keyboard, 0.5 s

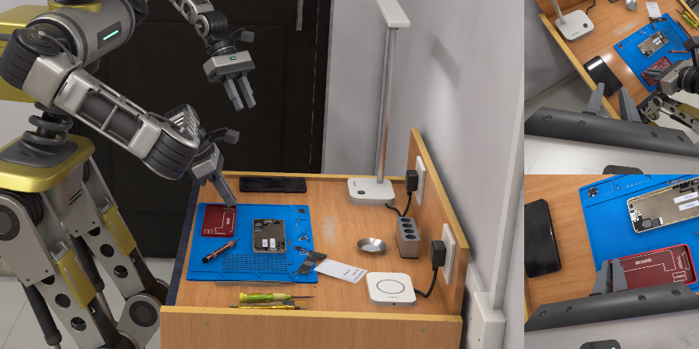R -50 795 1766, 50 86 -1, -3 0 -100, 6. L -24 634 1960, 41 79 -46, -75 0 -66, 28. Base. Camera 825, 1 38 92, 100 -3 0

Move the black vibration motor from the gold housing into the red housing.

R> f7 s1 q1
